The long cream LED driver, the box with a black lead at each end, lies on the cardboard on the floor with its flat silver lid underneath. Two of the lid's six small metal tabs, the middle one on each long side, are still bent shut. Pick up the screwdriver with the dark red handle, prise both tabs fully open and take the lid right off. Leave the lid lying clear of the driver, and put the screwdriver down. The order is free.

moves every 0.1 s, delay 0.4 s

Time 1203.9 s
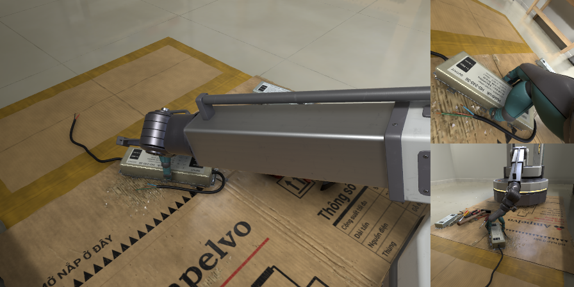C543 R470650398495600500519501598063t515510623i521589623m504587623r487587619l472587605e491590359

R500493500l500503499
R500491500i499476500l500505499
R500489501
R500488501
R500488500m501484498l500499500
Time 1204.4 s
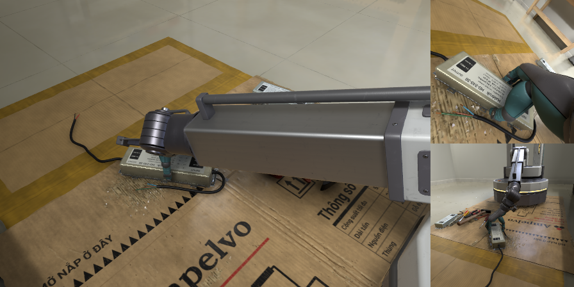C543 R470649398495600500519501598063t515510623i521589623m504587623r487587619l472587605e491590359

R500485500
R500487500
Rr501493500l500502499
Rl500504499
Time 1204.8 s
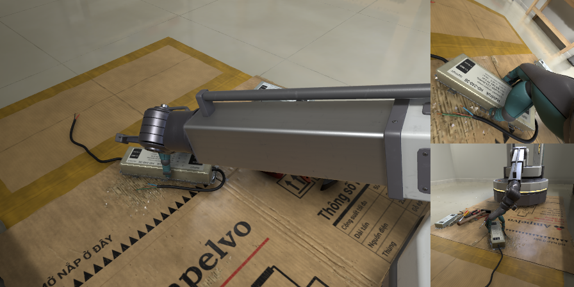C543 R470646398496600500519500598063t515510623i521588623m503586623r487587620l472592603e491587358

hold
hold
hold
Rt503547483l500498501
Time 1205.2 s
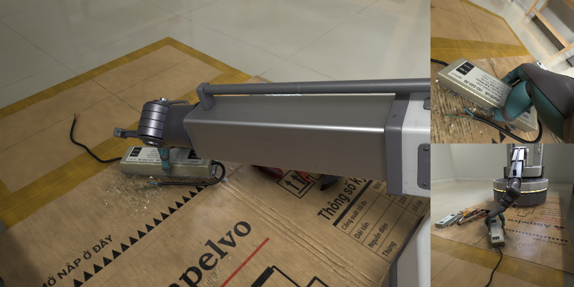C543 R470644398496600501519500598063t515510623i521588623m503587623r487587619l472592603e491585358

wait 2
Rl500498501
R500497500
R500500500
R500502500i499478500l500498501
R500503500
R500503500
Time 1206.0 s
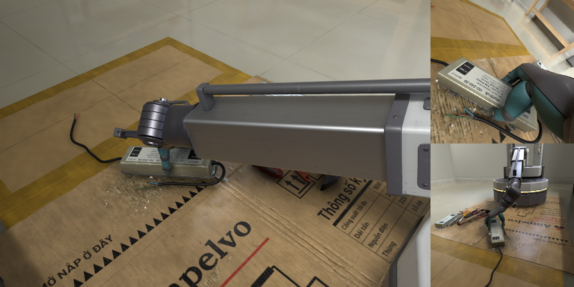C543 R470644398496600501519500598063t515510623i521588623m503587623r487587619l472591603e491585358

R500503500m502483497l500498501
R500503500
R500503500
R500503500t502547483r500493500l500497501
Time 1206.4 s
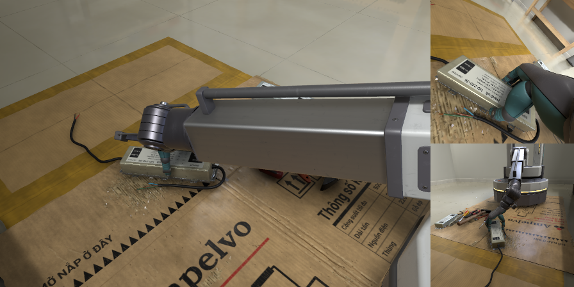C543 R470646398496600501519500598063t515510623i520588623m503587623r487587620l472589604e491588358

R500502500
R500503500
Ri501478500m500483497l500497501
hold
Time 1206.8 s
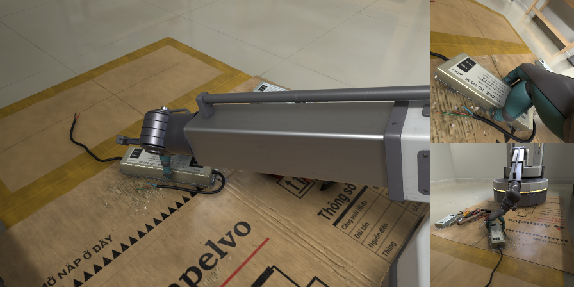C543 R470649398495600501519500598063t515510623i520588623m505587623r488587620l472587605e491590358

hold
R500505500t501528494i500488501m501491499r500496500l500499500
Rt500503500i500499500m500499500r500499500l500501500
Rt500499500i500501500m500501500r500501500
Rm500501500r500501500l500501500
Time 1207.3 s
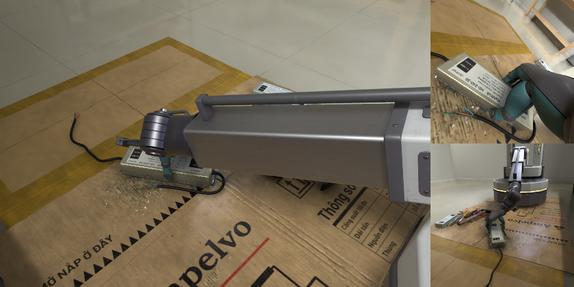C543 R470649398495600502519499598063t515509623i520588623m504586623r487586620l472585606e491590358

Rt500501500i500501500m500501500r500502500l500501500
Rt500501500m500502500r500502500l500502499
Rt500497500i499503499m500505500r500505500l500505498
R500501500t500492499i500507498m500508500r500508500l500508497
Rt500489499i501511497m500510500r500508500l500508497
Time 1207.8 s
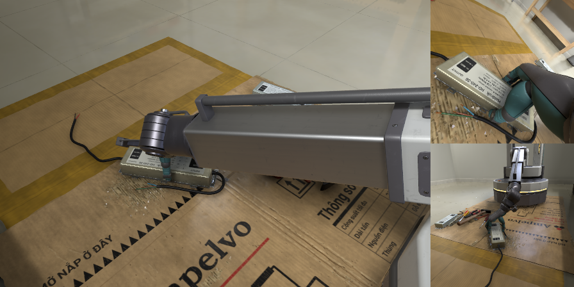C543 R470650398495600501519500598068t515506623i520591622m504588623r487588620l472586605e491591358

Rt500492499i501508498m500507500r500507500l499506497
Rt500497500i501503500m500503500
Ri500498501r500501500
Ri500497501
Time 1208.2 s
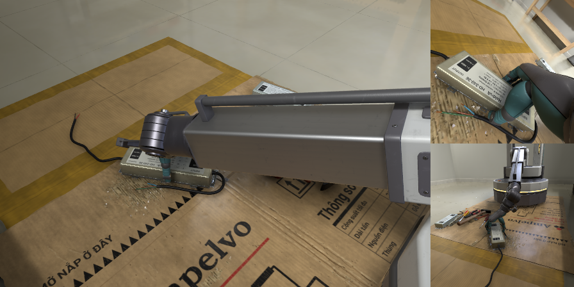C543 R470650398496600501519500598082t515500622i520598621m504596623r487595620l472594602e491591359

Ri500497501
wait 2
R500493500
R500486500
R500481500
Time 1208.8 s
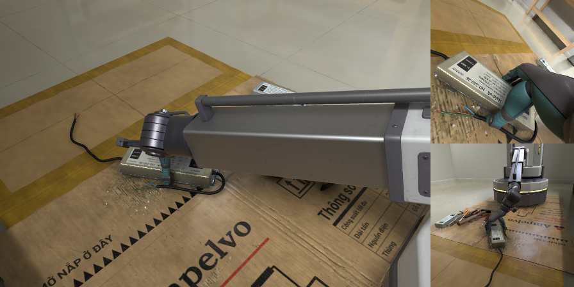C543 R470650398496600501519500598087t514497622i521598621m504599623r487598620l472597601e491591359

R500479500
R500478500
R500479500
R500481501
R500486501
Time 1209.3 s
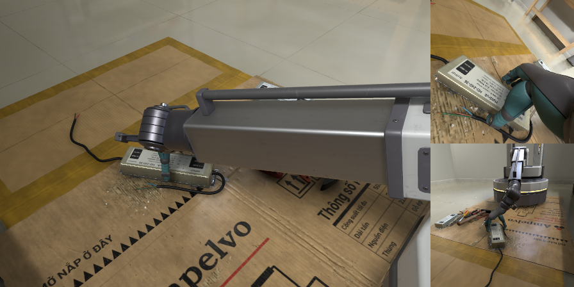C543 R470644398495600501519500598087t514497622i521598621m504599623r487598620l472597601e491585358

R500493500
hold
hold
hold
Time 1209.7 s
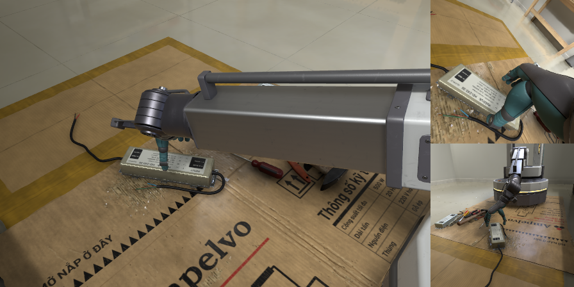C543 R470636398495600501519500598087t514497622i521598621m504599623r487598620l472597601e491578358

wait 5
R506500501500501500500t501502500i500497501m500498500r500498500l500498501
R513501501500503500500t501506500i500494502m500494500r500494500l500495502
R523502501500505500500t500509500i500491502m500491500r500491500l501492503
R531503501499507499500t500511500i500490502m500489500r500490500l501491503
R536504502499508499500t500510500i500489501m500489500r500489500l500494502
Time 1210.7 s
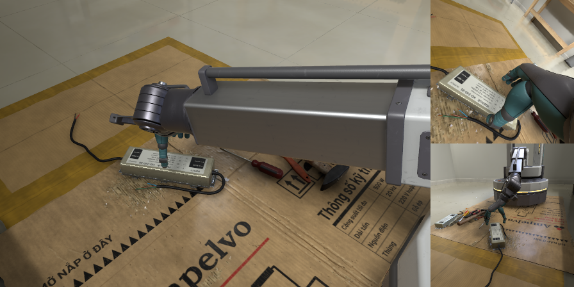C543 R470635398496600501519500598087t515497622i521598621m504599623r487598620l472597601e492578358

R538505502499509499500t500509500i500489500m500489500r500489500l500496502
R539505502500509499500t500507500m500495500r500496500l500496502
R539504502500509499500t500506500i500499500m500495500r500496500l500494502
R538504502500509498500t500501500i501500500m500499500l500497501
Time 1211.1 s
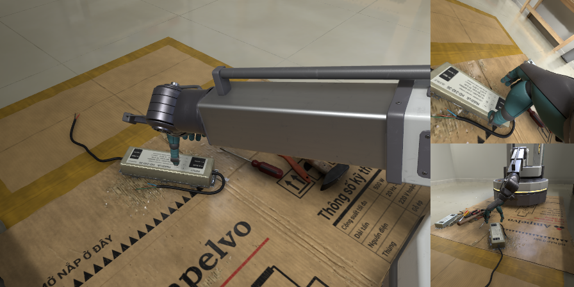C543 R480636399496600500527501596066t515507622i521587623m504588623r487588620l473588604e500578358

R539504502499509498500t500501499i500496500m500496499l500496501
R539504502499509498500t500497500i500501500m500499500l500499500
R539504502499509499500t500501500i499500500m500499500l500498500
R539504502500509499500t500504500i500498500m500499500
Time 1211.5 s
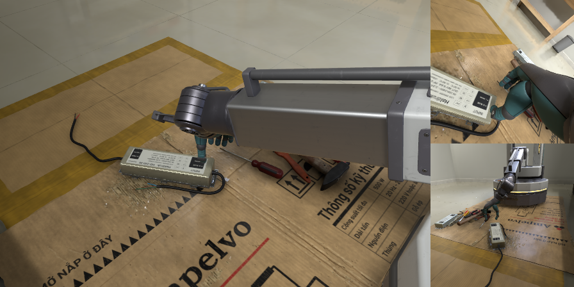C543 R497638399497600501539501592049t515516622i521579623m504580623r487580620l472583606e512579359

R537504501500508499500t501514497i500492499m500496499
R532504501499507498500t500501500i501500500m500500499l500501500
R524503501499506499500i500503500m500501500l500498501
R517502501500504499500
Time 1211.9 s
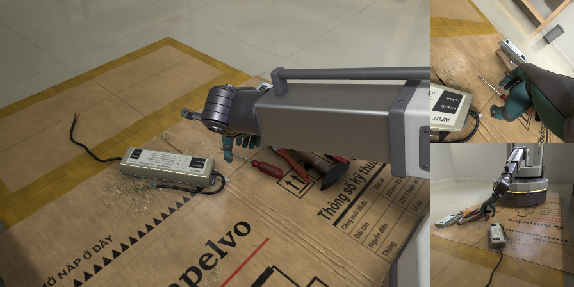C543 R513639400499600500550501586049t515515622i521579623m504578623r487579620l473580607e523580360

R511501501500502499500l500500501
R505501501
R501500500500501500500
R500500500
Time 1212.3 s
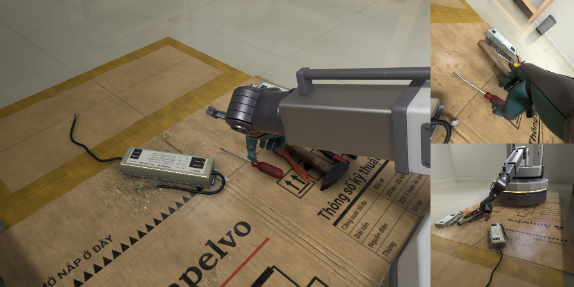C543 R525641400500600499559501581044t515518622i521577623m504577622r487579620l473580607e530581361

hold
hold
hold
hold
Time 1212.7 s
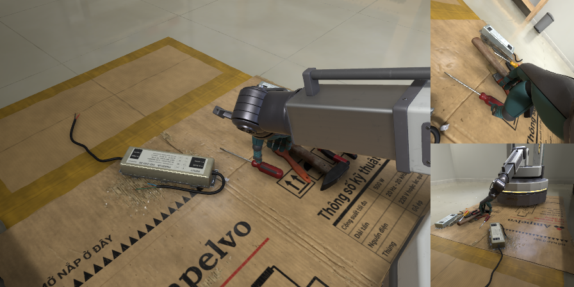C543 R527641400500600500560500580046t515517622i521578623m504578623r487579620l473580607e531581361

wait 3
R500501497503500498500t500503500i500497500m500497500r500496500l500497501
R500502494506499495500t500502500i500499500m500499500r500495500l500495501
R500503492508499494500t500508499i500496500m500498500l500496501
R500504492510499493500t500501500i500499500l500499500
R500504491510499493500t500501500i500499500l500499500
R500504491510499493500t501509498i500494499m500496499
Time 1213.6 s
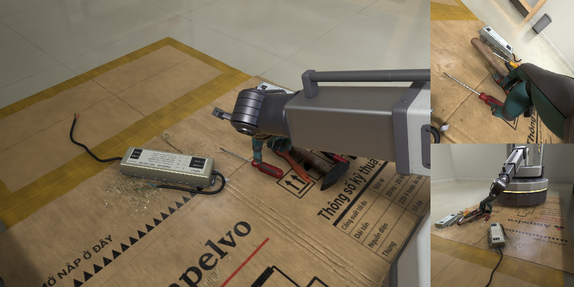C543 R527641399503600504560495580043t515519622i521577623m504576623r487576620l473577607e530582358

R500505491510499493500t500501500i500498500m500499500
R501506492509499493500t500503500i500498500
R501508495507499494500t499496501i500501501m500500501
R501509498505500496500i500501500
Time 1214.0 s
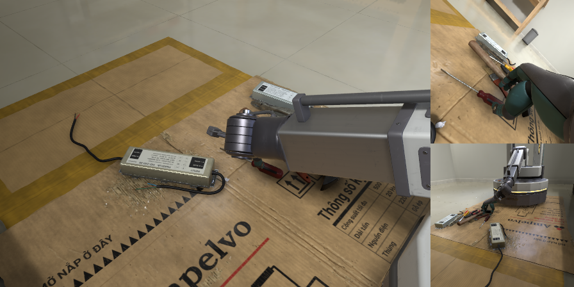C543 R528642396513598518557478579037t515523622i521574623m504575623r487574620l473575608e527588350

R501510500503500498500m500499500
R501510501502500499500
R501509501502500499500
R501509501502500498500
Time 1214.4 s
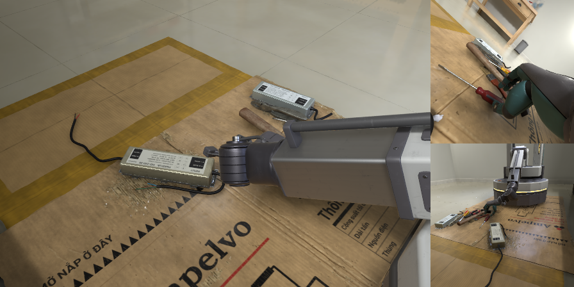C543 R528645394521594529554465577035t515523622i521573623m504574623r487574620l473575607e525596345

R501509501
R501508502501500499500
R501505501
hold
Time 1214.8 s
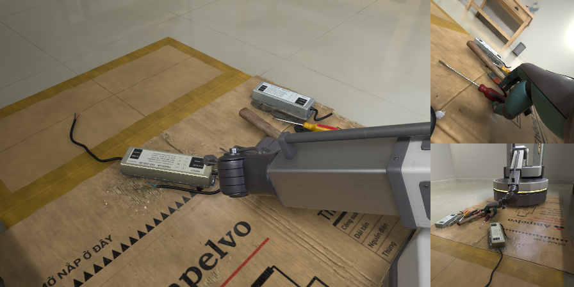C543 R529649395523592532553461575036t515522622i521573623m504573623r487574620l473575607e524601345

hold
hold
hold
hold
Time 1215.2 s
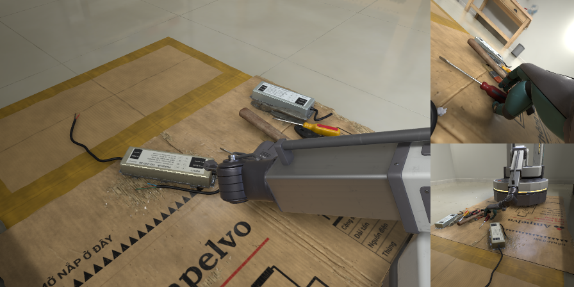C543 R529651395524591533552460575036t515522622i521573623m504573623r487574620l473575607e524603345

hold
hold
hold
hold
hold
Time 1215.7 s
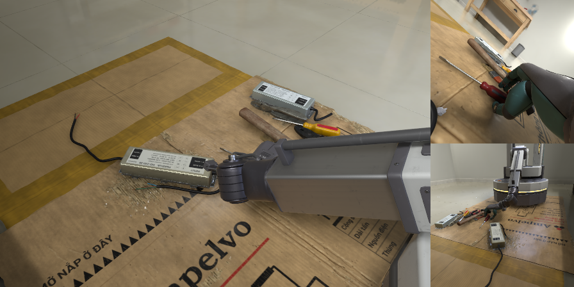C543 R529651395524592533552460575036t515522622i521573623m504573623r487574620l473575607e524603345

hold
hold
hold
hold
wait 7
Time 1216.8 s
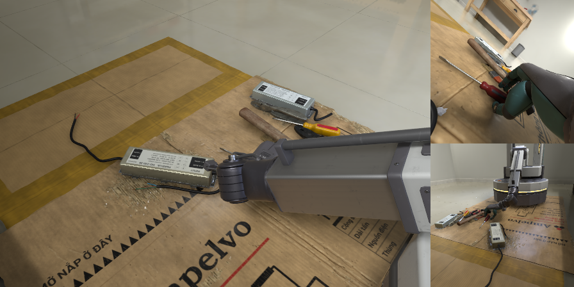C543 R529651395524592533552460575036t515522622i521573623m504573623r487574620l473575607e524603345

hold
hold
hold
hold
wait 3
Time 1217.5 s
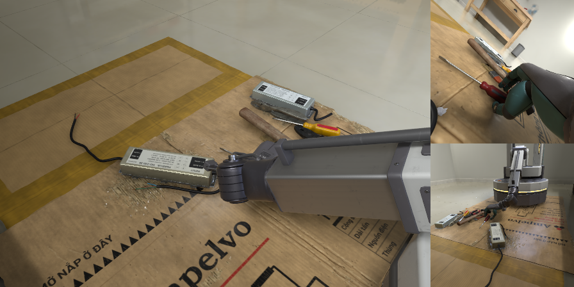C543 R529651395524592533552460575036t515522622i521573623m504573623r487574620l473575607e524603345

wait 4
Rt500503500i500498500m500497500r500496500l500494500
Rt500505500i500496500m500495500r500494500l500492500
Rr500494500
Rt500504500i500496500m500495500r500493500l500494500
Rt500504500i500496500m500495500r500494500l500495500
Rt500504500i500496500m500495500r500494500l500496500
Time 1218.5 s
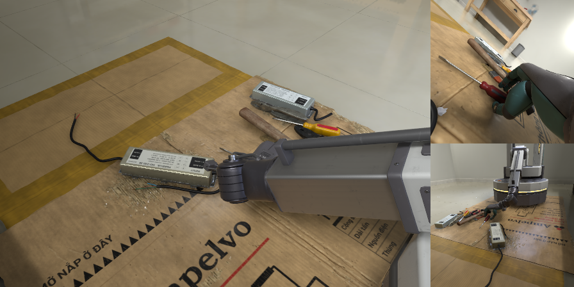C543 R529651395524592533552460575034t515524622i521572623m504572623r487572620l473572608e524603345

Rt500504500i500496500m500495500r500493500l500496500
Rt500504500i500496500m500495500r500494500
Rt499500500i500496500m500495500r500493500l500497500
Ri500495500m500500499r500493499l500497500
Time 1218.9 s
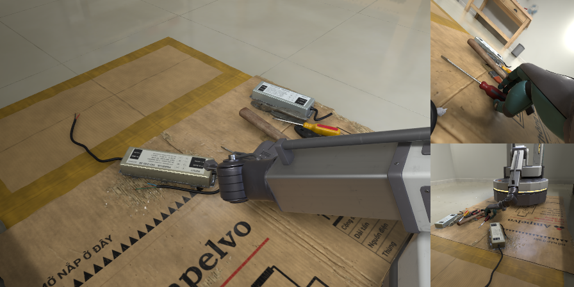C543 R529651395524592533552460575023t515529622i521567623m504565623r487564620l473564608e524603345

Rt500499499i500495499l500497500
Rt500504499i500499500m500499500r500501500
Rt501510498i500499500m500496500
hold
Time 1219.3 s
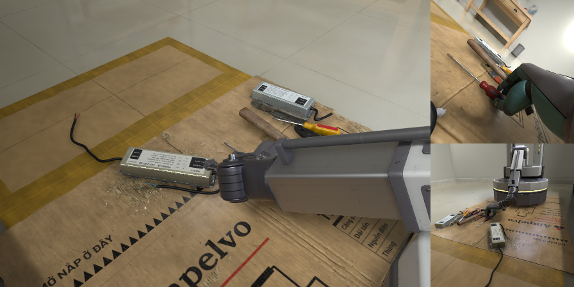C543 R529650395524592533552460575017t515530622i521563623m504561623r487556620l473560608e524603345

Rt501507498i500497499r501499499
Ri500496499m500496498l500499500
hold
Rr499500500
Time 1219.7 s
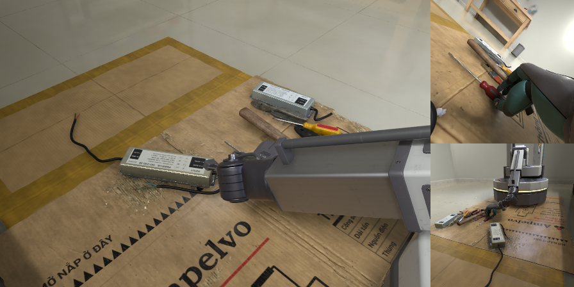C543 R529650395524592533552460575015t515532622i521562623m504561623r487556620l473558608e524604345

hold
R500502501
R500502501497500502500
R501501502494500504500
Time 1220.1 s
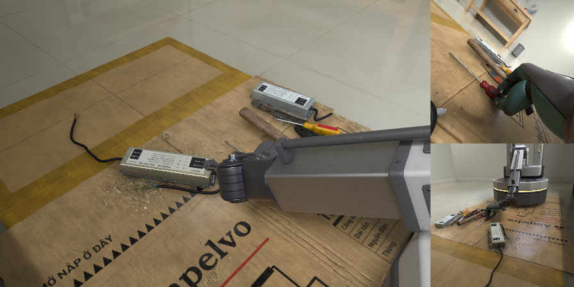C543 R529650395524592533552460575014t515532622i521562622m504560623r488555619l473557607e524604345

R502501503492500506500
R502501504490500507500
R503501504489500508500
R503501504489500508500
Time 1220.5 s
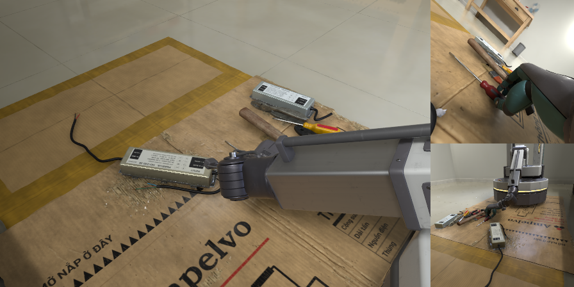C543 R529650396521593529553464576014t515532622i521562622m504560623r487555619l473557607e525602346

R503501504489500508500
R502502504489500507500
R503502504489500507500
R502502504490500507500
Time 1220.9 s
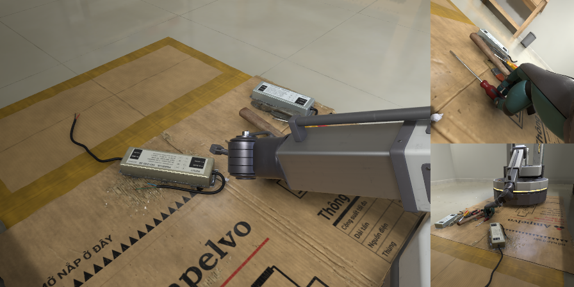C543 R530650397511598515557482580014t515532622i521562623m504560622r487555619l473557607e530595352

R503502504490500508500
R503502504489500508500
R503503504489500507500
R502503505489500507500
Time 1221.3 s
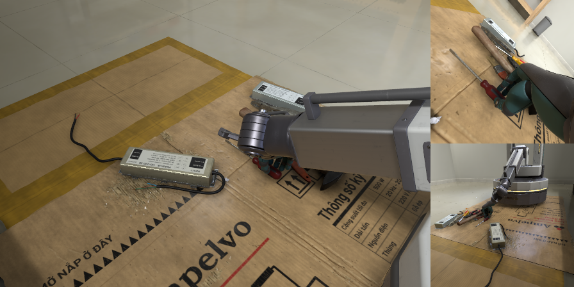C543 R531650398501600500558500582014t515532622i521562623m504559622r487555619l473557607e534590358

R502503504489500507500
R503503504489500508500
R503503504489500508500
R503503503489500507500
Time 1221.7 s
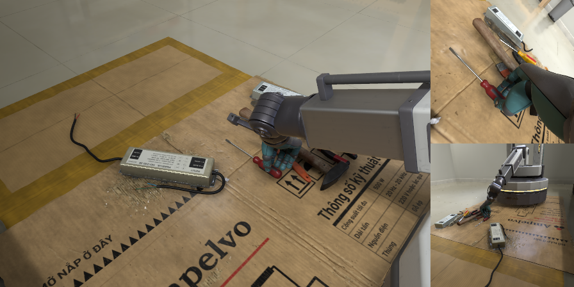C543 R532650399490598484557519580014t515532622i521562622m504559622r487555619l473557607e540587366

R502503503489500507500
R503503504490500507500
R503503504490500507500
R503503503490500507500t500504499r501500500
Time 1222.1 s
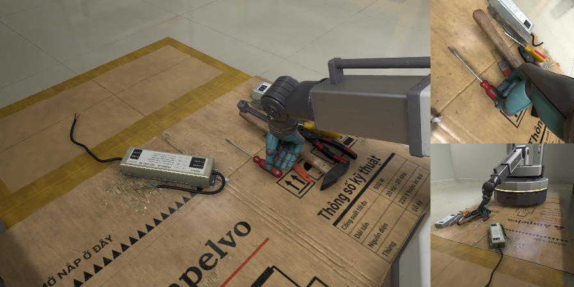C543 R532650400479593469554537576013t515532622i521562623m504559622r487555619l473557607e546585374

R502504503491500506500m500500501
R501503502493500505500
R501503502495500503500
R501502501497500502500m500499500
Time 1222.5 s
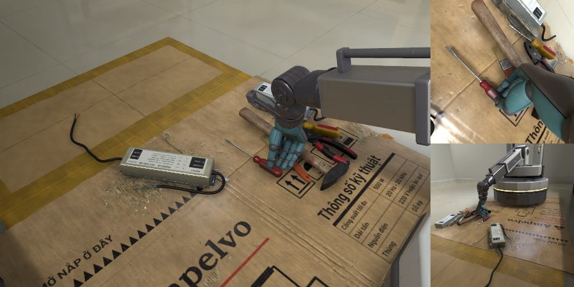C543 R533651401470585456549553569010t515534621i521561622m504557622r487555619l473557607e551585383

R500502500m500498499
hold
hold
hold
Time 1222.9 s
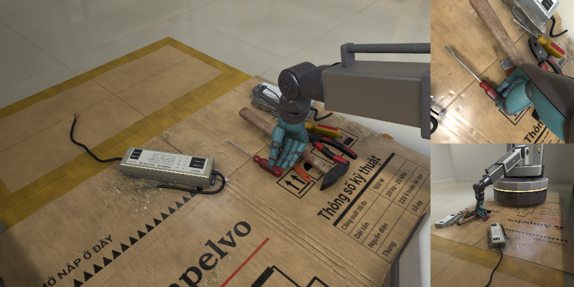C543 R533651401465579450546561564009t515535621i521560622m504558623r488555619l473557607e554586387

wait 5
Rt500502500
Rt500501500i500499500m500499500
Rt500499500i500501500m500501500r500501500
Rl500501500
Rt500499500i500502500m500502500r500502500l500502500
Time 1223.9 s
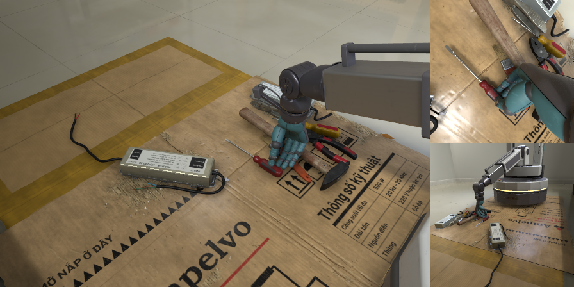C543 R533651401465579450546561564009t515535621i521560622m504557622r488555619l473557607e554586387

Rt500498500i500502500m500502500r500502500l500503500
Rt500497500i500503500m500503500r500503500l500503500
Ri500501500m500502500r500502500
hold
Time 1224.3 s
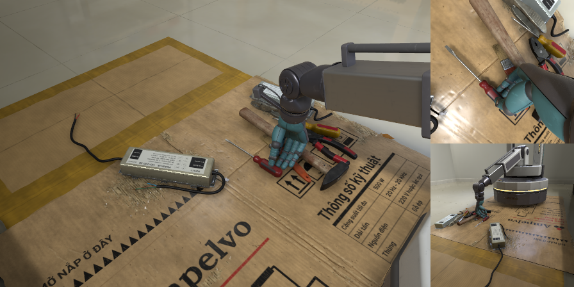C543 R533651401465579450546561564010t515534621i521561622m504557622r488556619l473557608e554586387

Ri500499500m500501500r500501500l500502500
Rm500503500r500503500l500503500
hold
hold
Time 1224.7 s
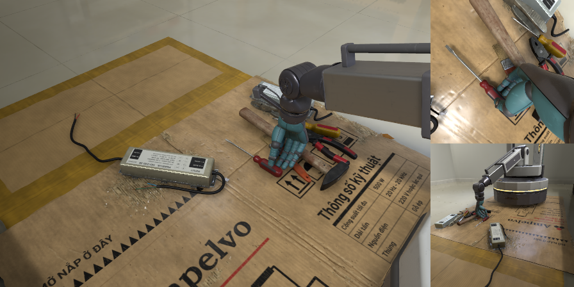C543 R533651401465579450546561564016t515531621i521563622m504560622r488559619l473560608e554586387

hold
hold
hold
R500502500
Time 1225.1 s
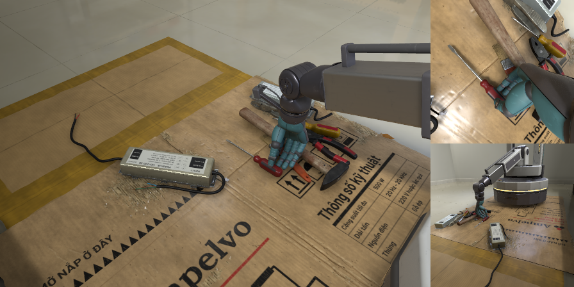C543 R533651401465579450546561564017t515531621i521562622m504563622r488562619l473563608e554586387

hold
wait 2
R501498501t500496500i500504500m500505500r500505500l500505500
R502495502t500493501i500509501m500509501r500510500l500511500
R502490503t500489501i500512501m500511501r500513500
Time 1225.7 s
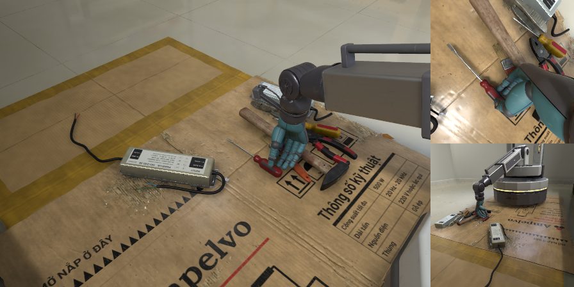C543 R533651401465579450546561564017t515531621i521562622m504563622r488562619l473563608e554586387

R502488503501500499500t501489501i500512501m500512501r500512500l500511499
R500490502504501497500i500508500m500507500l500508499
R497493500507501495500
R495496499510501492500t500499500
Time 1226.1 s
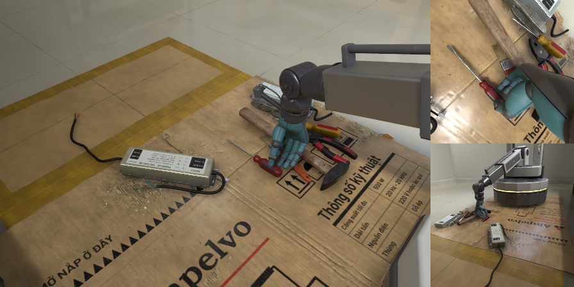C543 R534650402465579450546561564031t514524622i521570623m504571623r488571619l473572608e554584388

R493496498511501491500
R493496498512502491500
R494497498512502491500
R494497498512501491500
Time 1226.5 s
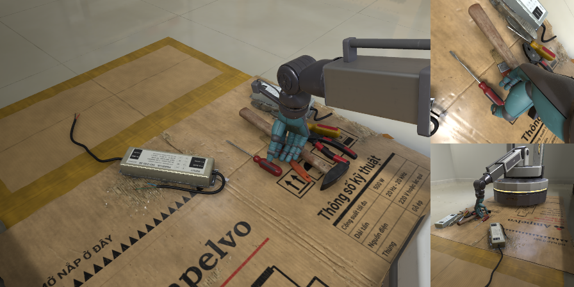C543 R533647402470586458551552569046t515517622i521578623m504578623r488578619l473580607e551580383

R493497498512501491500
R494497497512502491500
R494497497512502491500
R494497498512501491500
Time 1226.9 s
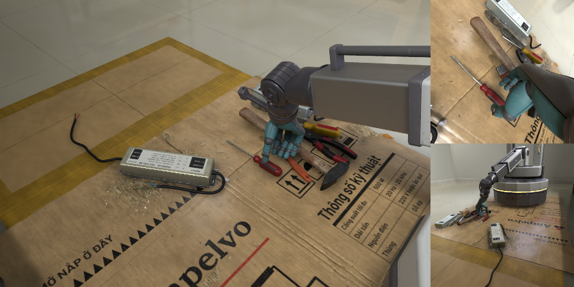C543 R531645402482595474558532575046t515517622i521578623m504578623r488578619l473580607e542580375

R494497499511501492500
R495498499508501494500
R497499499505501496500
hold
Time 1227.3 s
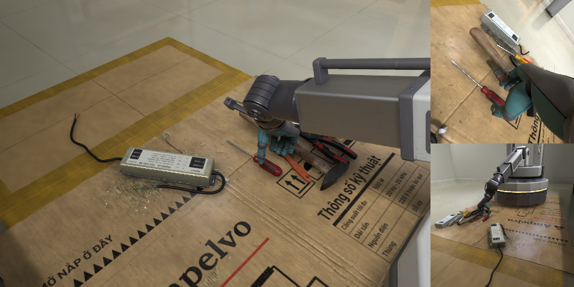C543 R529644402494599491562511578046t515517622i521578623m504578623r488578619l473580607e534582367

hold
hold
hold
hold
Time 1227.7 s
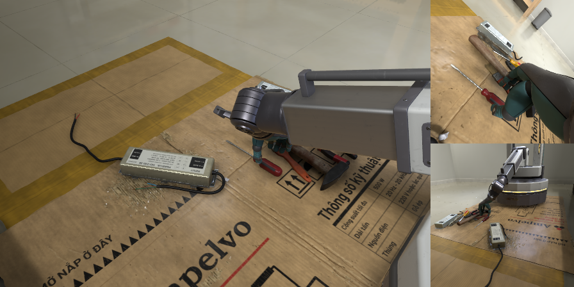C543 R528643402501600500564500577046t515517622i521578623m504578623r488578619l473580607e530583363

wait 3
R499507501500503500500
R498513502500505500500
R497516502500506500500
R498515501500506500500
R499512501500504500500
R499510501
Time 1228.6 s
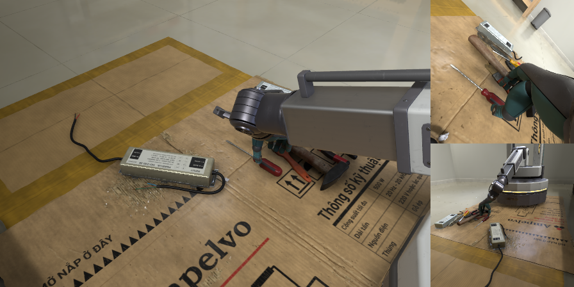C543 R528645402501600500566500576046t515517622i521578623m504578623r488578619l473580607e529586364

R500508500
R500508500
R500505500
R500502500
